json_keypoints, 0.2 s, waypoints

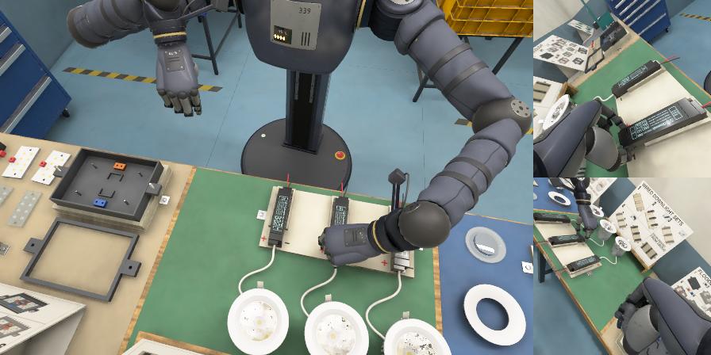R 429 -120 205, 0 0 -100, 88 48 0, 0, tips 21 44 80, 17 48 124, 6 44 74, -10 40 66, -22 39 60. L 572 242 36, 0 0 -100, -27 96 0, 16, tips 14 -25 124, 18 -68 126, 7 -45 63, -10 -42 56, -22 -42 51. Camera 805 194 698, -46 -20 -86, -34 94 -4
{"right": {"points": [429.7, -120.4, 324.7, 420.5, -125.1, 204.8, 438.0, -115.5, 204.7], "thumb": [21.2, 44.0, 80.3], "index": [17.2, 47.7, 124.5], "middle": [6.5, 43.6, 74.2], "ring": [-10.2, 40.1, 66.0], "little": [-22.4, 38.8, 59.7]}, "left": {"points": [572.1, 242.1, 155.9, 567.5, 259.8, 35.9, 577.3, 224.7, 35.9], "thumb": [14.4, -24.9, 124.1], "index": [18.0, -67.9, 125.6], "middle": [6.6, -44.8, 62.5], "ring": [-10.5, -42.3, 56.1], "little": [-21.7, -41.6, 50.9]}}

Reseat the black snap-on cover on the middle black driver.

{"right": {"points": [430.1, -120.1, 324.5, 420.8, -124.8, 204.5, 438.3, -115.2, 204.4], "thumb": [20.7, 44.3, 79.9], "index": [16.8, 47.4, 124.7], "middle": [6.6, 43.6, 74.0], "ring": [-10.2, 40.1, 66.7], "little": [-22.1, 38.9, 60.2]}, "left": {"points": [572.1, 243.0, 156.0, 567.1, 262.7, 36.1, 577.7, 224.0, 36.0], "thumb": [14.4, -21.9, 124.1], "index": [18.8, -70.1, 125.5], "middle": [6.6, -44.8, 62.4], "ring": [-10.7, -42.6, 55.7], "little": [-21.1, -41.1, 51.3]}}
